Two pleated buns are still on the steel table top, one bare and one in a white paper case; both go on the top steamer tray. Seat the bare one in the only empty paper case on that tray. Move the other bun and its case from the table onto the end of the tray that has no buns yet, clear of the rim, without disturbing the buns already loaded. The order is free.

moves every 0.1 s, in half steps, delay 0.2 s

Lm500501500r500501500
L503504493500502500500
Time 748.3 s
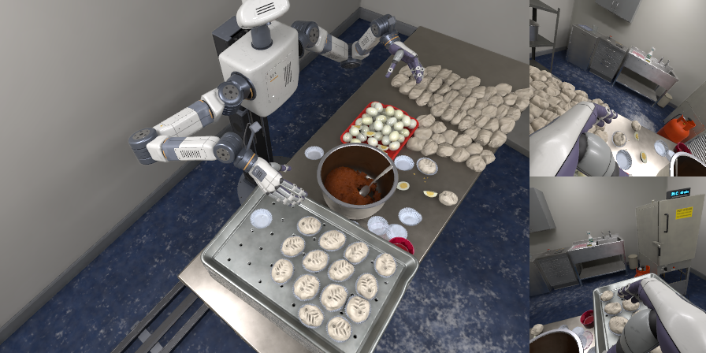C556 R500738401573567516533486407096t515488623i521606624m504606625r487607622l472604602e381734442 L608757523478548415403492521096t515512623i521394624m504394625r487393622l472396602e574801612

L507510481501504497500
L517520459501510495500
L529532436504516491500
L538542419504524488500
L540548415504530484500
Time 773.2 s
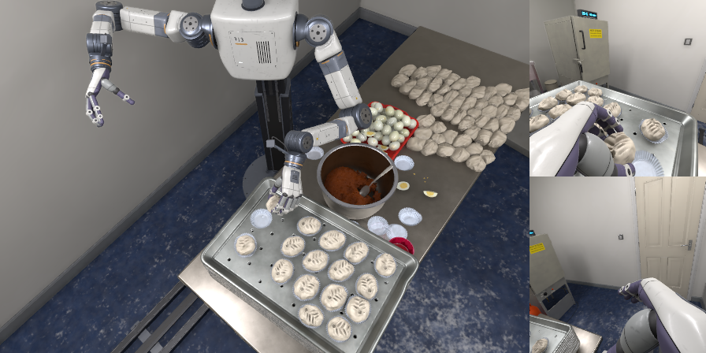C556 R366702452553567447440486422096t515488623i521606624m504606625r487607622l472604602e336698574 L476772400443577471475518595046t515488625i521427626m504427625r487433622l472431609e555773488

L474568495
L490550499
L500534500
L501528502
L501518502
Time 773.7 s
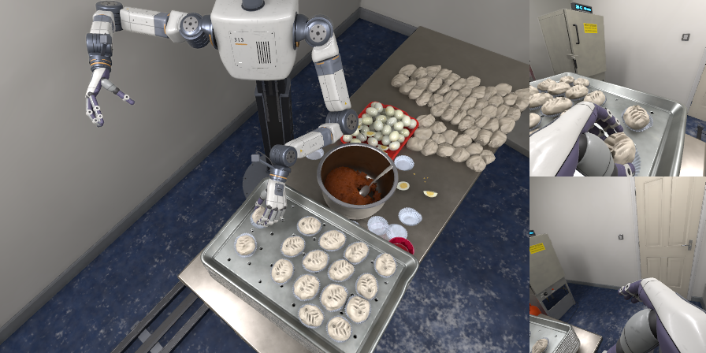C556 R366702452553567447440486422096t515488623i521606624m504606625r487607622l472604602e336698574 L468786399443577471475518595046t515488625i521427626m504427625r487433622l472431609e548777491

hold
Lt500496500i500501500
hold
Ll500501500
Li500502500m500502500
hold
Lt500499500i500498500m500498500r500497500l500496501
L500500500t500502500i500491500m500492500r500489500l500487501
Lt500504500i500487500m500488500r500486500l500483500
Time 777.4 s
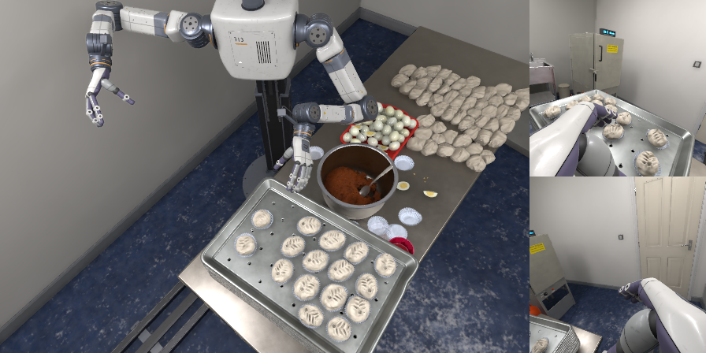C556 R366702452553567447440486422096t515488623i521606624m504606625r487607622l472604602e336698574 L491756418441568457463524590096t515512623i521394624m504394626r487393622l472396602e568775502

hold
hold
hold
hold
hold
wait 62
done
